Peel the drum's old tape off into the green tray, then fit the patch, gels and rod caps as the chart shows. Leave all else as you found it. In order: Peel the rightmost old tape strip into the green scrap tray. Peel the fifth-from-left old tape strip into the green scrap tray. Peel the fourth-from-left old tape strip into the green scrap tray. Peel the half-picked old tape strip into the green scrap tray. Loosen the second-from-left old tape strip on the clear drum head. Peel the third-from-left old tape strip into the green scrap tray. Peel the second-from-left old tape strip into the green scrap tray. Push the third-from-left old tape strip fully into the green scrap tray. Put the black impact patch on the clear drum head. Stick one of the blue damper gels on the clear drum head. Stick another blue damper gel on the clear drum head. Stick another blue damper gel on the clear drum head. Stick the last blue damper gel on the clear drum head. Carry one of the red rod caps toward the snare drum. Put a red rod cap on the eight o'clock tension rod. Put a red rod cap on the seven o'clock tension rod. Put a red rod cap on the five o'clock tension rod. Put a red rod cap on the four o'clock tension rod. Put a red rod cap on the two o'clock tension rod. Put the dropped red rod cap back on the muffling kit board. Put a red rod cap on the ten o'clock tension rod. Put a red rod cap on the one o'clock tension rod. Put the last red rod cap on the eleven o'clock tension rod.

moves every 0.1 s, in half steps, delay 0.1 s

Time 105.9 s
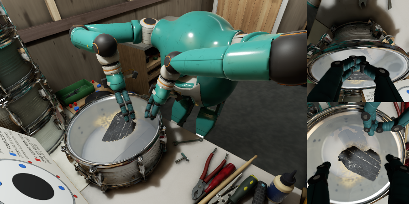C540 R467612373508598484547483413126t500425646i512574646m488574647e417563442 L491622372458591495502495400000t500497639i512510638m488501644e561543322

R505526488500494500500e502510491
R500526494e501506496
R499526496
R498516499
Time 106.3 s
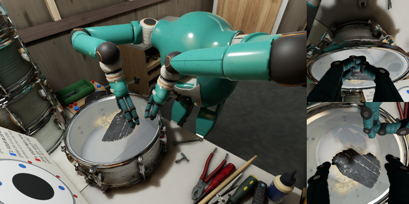C540 R468617371509598485551483416126t500425646i512574646m488574647e417566440 L491622372458591495502495400000t500497639i512510638m488501644e561543322

hold
hold
Rt500501500
R498514499
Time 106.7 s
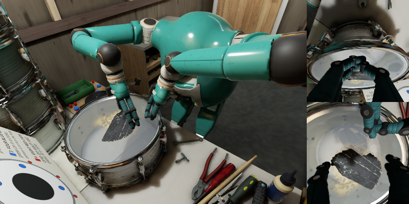C540 R468618371507599486552484416126t500424645i512574646m488574647e418565439 L491622372458591495502495400000t500497639i512510638m488501644e561543322

R498518499t500501500
R496522501t500502501
R496524501
hold
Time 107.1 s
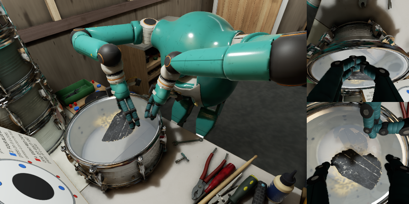C540 R469618371507599487552485416126t500424645i512574646m488574647e418565438 L491622372458590495502495400000t500497639i512510638m488501644e561543322

R496524501t500503501
R494526502
Rt500504502
R496526501
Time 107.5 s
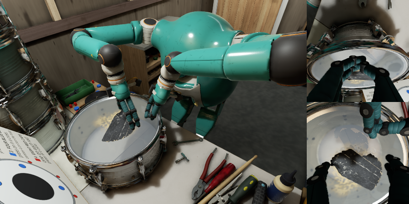C540 R469618371506599488552486416126t500423644i512574646m488574647e418565438 L491622372458590495502495400000t500497639i512510638m488501644e561543322

R499526496t500504502
R503526489t500505502
R505524486
R506524484t500509504
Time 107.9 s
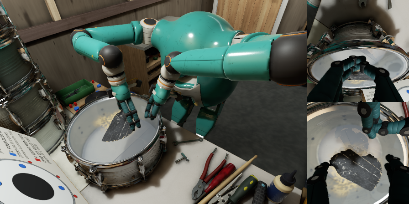C540 R469619370506599489552487416126t500420643i512574646m488574647e419566436 L491622372458590494502495400000t500497639i512510638m488501644e561543322

R507522481t500513505
R509522479t500516507
R511520478t500520509
R512520476t500525511
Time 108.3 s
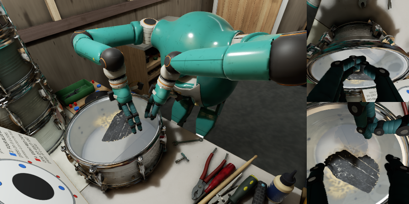C540 R470620368506599489552488415126t500412639i512574646m488574647e421567433 L491622372458591494502495400000t500497639i512510638m488501644e561543322

R513520473t500530513
R513522473t500534514
R513522473t500538515
R515520471t500543516
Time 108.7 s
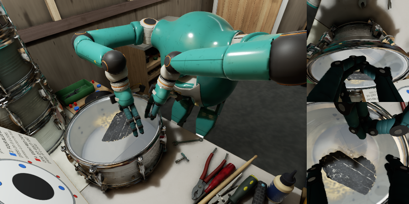C540 R472621365505599490552489415126t500407636i512574646m488574647e423567429 L491622372458591494502494400000t500497639i512510638m488501644e561543322

R516522469t500547516 Lt500487493i500504500m500514492
R517524470t500550516
R514524475t500551515
Lt500488494i500502500m500513493
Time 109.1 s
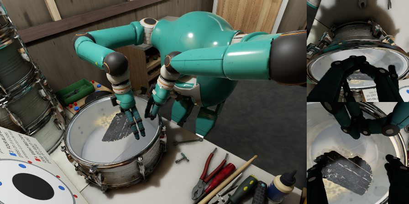C540 R473621363504600491552491415126t500409637i512574646m488574647e425567427 L491622372458591494502494400000t500497639i512510638m488501644e561543322

Lt500489495i500501501m500512494
Rt500550515
Li500502501
R513522480 Lt500491496i500500502m500511495
R513514480 Lm500510495
R515504477 Lt500492496
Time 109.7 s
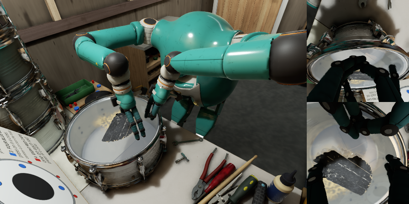C540 R473621362503600492552491415126t500410638i512574646m488574647e425567426 L491622372458591494502494400000t500497639i512510638m488501644e561543322

R516494477 Lt500490496i500501502m500512494
R516486475 Lt500488494i500502501m500513493
R513482480 Lt500487493i500503500m500515492
R503488489t500509502i500495500m500496499 Lt500489495i500502501m500512493
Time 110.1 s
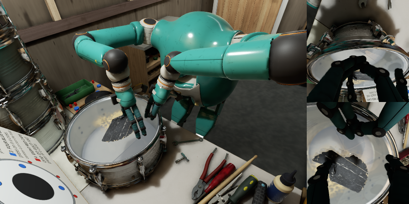C540 R475617360506599488552487416123t500434649i512574646m488574647e425566426 L491622372458591494502495400000t500497639i512510638m488501644e561543322

R491486496495506495500t500481496i500487501m500488500
R482484503497510497500t500473494i500488500 Lt500488494m500513493
R474486503498512499500i500489500m500489500 Lt500490495i500502501m500512494
R468490505499514498500t500491496i500490499m500489499 Lt500493496i500500502m500510495
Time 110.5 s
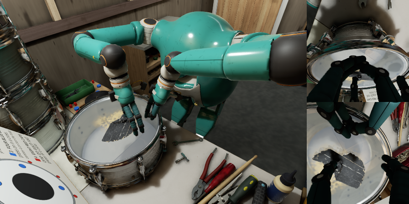C540 R474614360508599485548483414112t500434649i512563647m488564647e424565428 L491622372458591495502495400000t500497639i512510638m488501644e561543322

R464490506499516498500t500496498i500489499m500489499
R464490506500516500500i500489500m500489500
R468490505500516500500i500487500m500487500 Lt500486492i500505499m500516491
R474492503502512499500i500488500m500487500 Lt500484491i500506499m500517490
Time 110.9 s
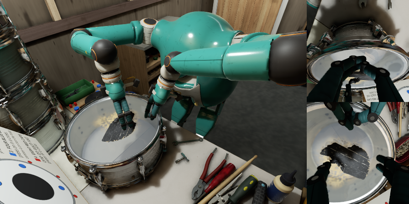C540 R467611361506598483538482409108t500425645i512550646m488551646e421564433 L491622372458591495502495400000t500497639i512510637m488501644e561543322

R484498502502506499500t500510502i500495500m500495500
Rt500504500i500498500m500498500
Rt500510499i500497500m500497500
Rt500515499i500497500
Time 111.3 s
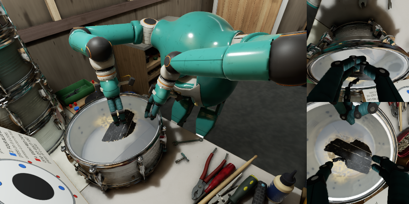C540 R464610362506598483533483407093t500431647i512541646m488541646e420563435 L491622372458591495502495400000t500497639i512510638m488502644e561543322

Rt500518499 Lt500496499i500496504m500505497
Rt500517499 Lt500508506i500486509m500494503
Rt500515500
Rt500508500i500499500m500499500
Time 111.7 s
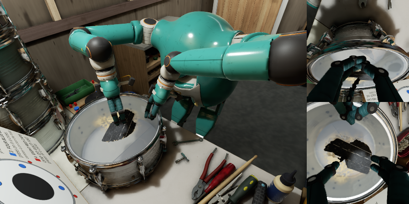C540 R464610362506598484533483407070t500451645i512538646m488538646e420563435 L491622372458591494502495400000t500497639i512510638m488499645e561543322

Rt500511500i500488499m500488499
Rt500502500i500500501m500500501
Rt500507500i500495500m500495500 Lt500502503i500491507m500504499
Rt500501500i500506500m500506500 Lt500489495i500502501m500515493
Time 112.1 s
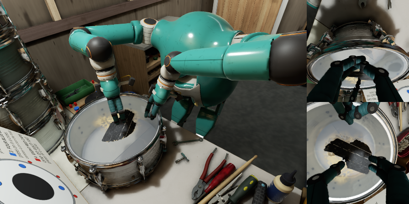C540 R464610362506598484533483407055t500461645i512532646m488532646e420563435 L491622372458591495501495400000t500496640i512509638m488498645e561543322

R496500495500502500500 Lt500484491i500506499m500519490
R492494488500504500500t500498500
R488488478500508500500t500499500i500502500m500502500 Lt500486492i500505499m500515491
R486484473500510500500e509482489 Lt500489494i500503501m500513493
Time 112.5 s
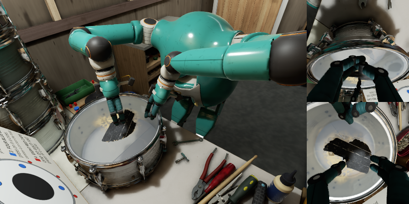C540 R463609361505598483531483407059t500462645i512538646m488537646e420563434 L491622372458591495502495400000t500495640i512509638m488501644e561543322

R483482469500510500500e511482487 Lt500493496i500500502m500509495
R481482470500510500500 Lt500507505i500489508m500497502
R481484470500510500500 Lt500509506i500487509m500495502
R483480469500510500500
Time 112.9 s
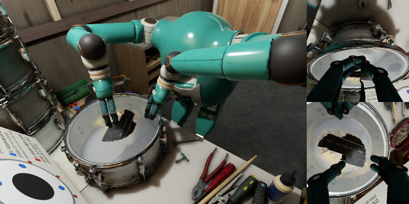C540 R460605356504598483524483405060t500461645i512538646m488538646e423560431 L491622372458591494502495400000t500497640i512509638m488500645e561543322

R486480471500510500500
R486478471498510499500
R486478471498512499500
R484478473496512499500 Lt500498501i500495505m500508497
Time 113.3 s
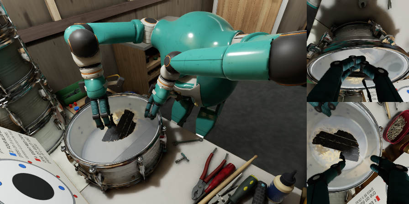C540 R457600349503598482517482403060t500461645i512538646m488538646e425557428 L491622372458591495502495400000t500496639i512509638m488498645e561543322

R486476473496510501500 Lt500487493i500504500m500517491
R488476472496510501500
R489476474496510499500 Lt500490495i500502501m500513493
R487474477496512499500
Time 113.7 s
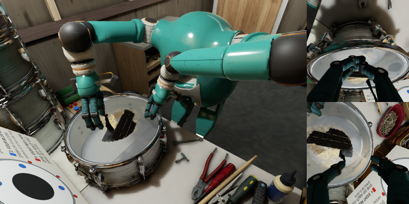C540 R454594344501598479508479403060t500461645i512538646m488538646e428555425 L491622372458591495502495400000t500495639i512509638m488500644e561543322

R486472479496512499500
R486470485498512499500 Lt500503503i500492507m500501500
R483466492498514501500 Lt500509506i500487509m500496502
R483466498498514501500
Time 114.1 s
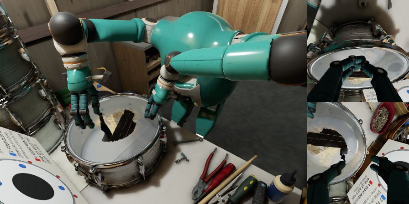C540 R451588340500597476500476403060t500461645i512538646m488538646e430552423 L491622372458591495502495400000t500496640i512509638m488500645e561543322

R482466503500514500500
R481466505502514499500
R482466509502512499500e505476509
R484468509500512500500e503474510
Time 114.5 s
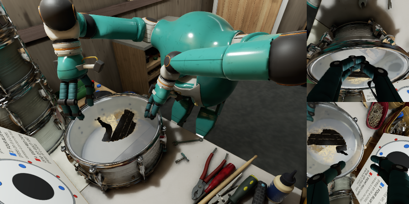C540 R448579341497597476489476404060t500461645i512538646m488538646e431548424 L491622372458591495502495400000t500496639i512509638m488498646e561543322

R485472506500510500500 Lt500501502i500494506m500505498
R490488503500506500500 Lt500494497i500500503m500512494
hold
Lt500492497i500501503m500511494
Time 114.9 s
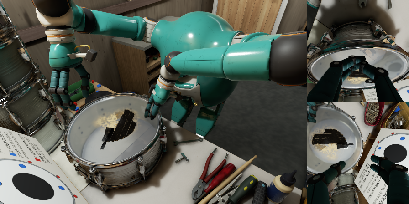C540 R445573343495597476482475405060t500461645i512538646m488538646e432544425 L491622372458591495501495400000t500495639i512509638m488499645e561543322

Lt500488494i500504501m500514492
R499506496
R501522496502498499500 Lt500493498i500500503m500509496
R504542493504498499500 Lt500499501i500495505m500504498
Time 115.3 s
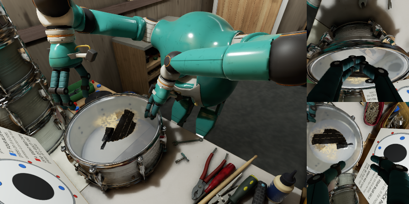C540 R445575343495597476483476405060t500461645i512538646m488538646e431545425 L491622372458591494502495400000t500496640i512509638m488501644e561543322

R507574488504496499500 Lt500503503i500492507m500501500
R510598485504494499500 Lt500505504i500490507m500499500
R512618482506494500500
R514622482506492500500e499554482
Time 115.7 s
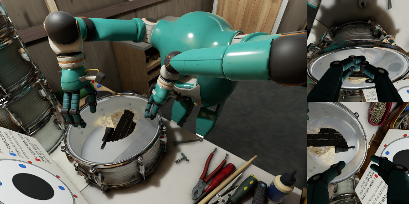C540 R448595340496598479486479403060t500461645i512538646m488538646e430555423 L491622372458591494502495400000t500496639i512509638m488499645e561543322

R512608484506494498500e501546487 Lt500501502i500494506m500504498
R509584489504496499500 Lt500495499i500499504m500509496
R504558493502496499500 Lt500490495i500502501m500513493
R503540495 Lt500489494i500504501m500514492
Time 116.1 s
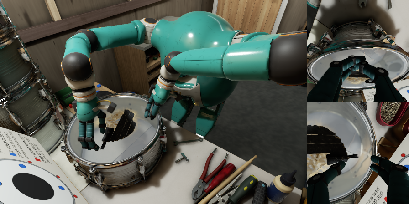C540 R450612339498598483490482402060t500461645i512538646m488538646e430562421 L491622372458591495502495400000t500495639i512509638m488500645e561543322

R499530496
R498530499
R497530497 Lt500491496i500501502m500510495
R497528497 Lt500504504i500491507m500499501
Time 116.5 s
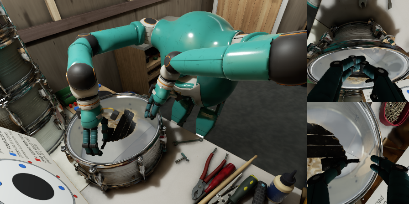C540 R451618338498598482491482402060t500461645i512538646m488538646e430566420 L491622372458591494502495400000t500496639i512509637m488501644e561543322

R497528497 Lt500510506i500487509m500495503
Rt500499501
R496526495
Rt500497502
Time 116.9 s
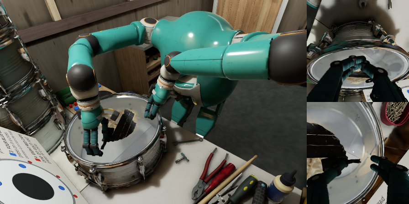C540 R451619339498599484491484402058t500463644i512538646m488538646e430566420 L491622372458591494502494400000t500497639i512509637m488499645e560543322

hold
hold
R496516495t500497502
R496504493t500496502 Lt500499502i500494506m500505498
R493494491t500496502 Lt500491497i500500503m500512494
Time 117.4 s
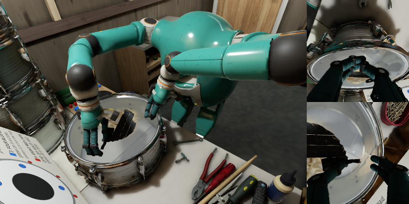C540 R451618338498599484491484402060t500461646i512538646m488538646e430566419 L491622372458591495501495400000t500496639i512509637m488500645e561543322

R494482493496502501500
R496466493498504501500 Lt500495499i500498504m500508496
R498460492498504499500t500501499 Lt500498500i500496505m500506497
R497460490498504499500t500502499e506472498 Lt500508506i500488509m500496502
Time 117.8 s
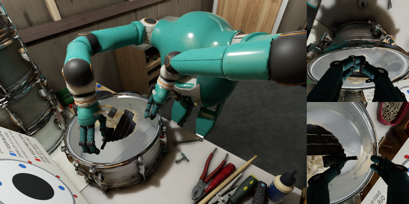C540 R450613337498598483489483402063t500458647i512538646m488538646e431564419 L491622372458591495502495400000t500496639i512509638m488501645e561543322

R495462491498504501500t500502499 Lt500509506i500487509m500495502
R495460491496504501500
R498464492494504500500
R495464495494502500500
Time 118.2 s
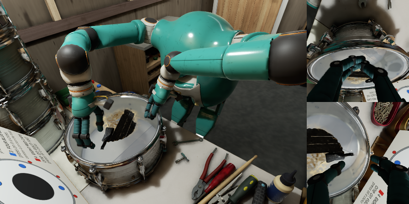C540 R450603336497598479485479403060t500461646i512538646m488538646e432558419 L491622372458591494502495400000t500496640i512509638m488499646e561543322

R493464498494502502500
R490464501496502501500 Lt500506505i500490508m500500499
R487464504498502501500 Lt500496499i500498504m500509495
R483464507500504500500 Lt500493497i500500503m500511494
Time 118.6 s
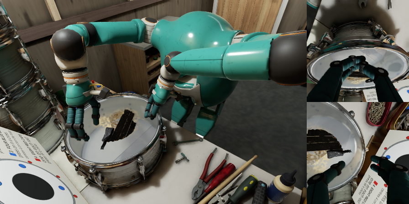C540 R448594336496597476484476404060t500461646i512538646m488538646e431554421 L491622372458591495501495400000t500495639i512509638m488499645e561543322

R484466509
R484468511500502500500 Lt500495498i500499503m500508496
R486472508
R490486503 Lt500496499i500498504m500507497
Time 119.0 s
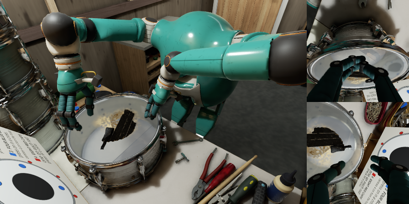C540 R445586339495597476483475405060t500461646i512538646m488538646e430551423 L491622372458591494502495400000t500496639i512509638m488501644e561543322

R496498499 Lt500504504i500491507m500499500
Lt500509506i500487509m500495502
hold
Rt500504500i500496500m500496500
R499508498502492499500t500512500i500488500m500488500
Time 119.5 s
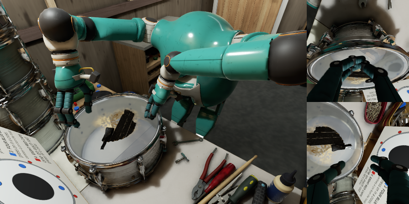C540 R445586339495597476482475405059t500461646i512538646m488537647e430551423 L491622372458591494502495400000t500496639i512509637m488499645e561543322

R500514500504482499500t500512500i500488500m500488500
R501524502506468498500t500502500i500499500m500499500
R503530503506456500500t500509498i500493499m500493499e497512497 Lt500496499i500498504m500509495
R505536505508448500500t500504500i500496500m500496500e498516499 Lt500488494i500504501m500516491
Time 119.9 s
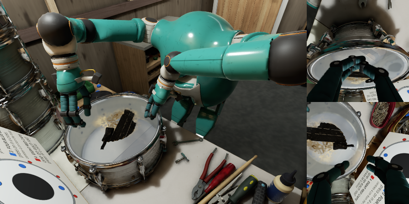C540 R445590340500598479505479402041t500471646i512529647m488529647e430553423 L491622372458591495501495400000t500495639i512509637m488499645e561543322

R507538504509442502500t500510498i500493499m500493499e500520494 Lt500487493i500505500m500516491
R507542504509438504500t500519493i500485496m500485496e502522493
R508542506509436504500t500499500i500499500m500499500e505518488 Lt500489495i500503501m500511494
R508542506509438504500m500503501 Lt500503503i500493507m500500501
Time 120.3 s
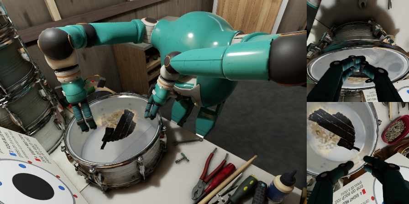C540 R447597342506599487543486411016t500485642i512518644m488518644e430556422 L491622372458591495502495400000t500495639i512509637m488502643e561543322

R508542506508438506500t500489504 Lt500510506i500487509m500494503
R508542506506438507500 Lt500510507
R508540506506438507500
R508540506505440509500
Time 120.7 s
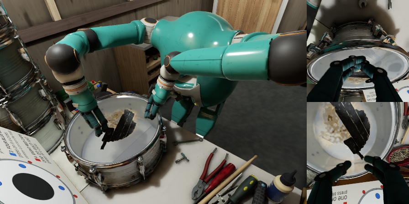C540 R449606344505600495579493440031t500475646i512523646m488523646e431561419 L491622372458591494502495400000t500496639i512509637m488502644e560543322

R507536504505446509500
R505530503504456505500
R502526501501468504500e499504498 Li500487509
R502526499501482502500
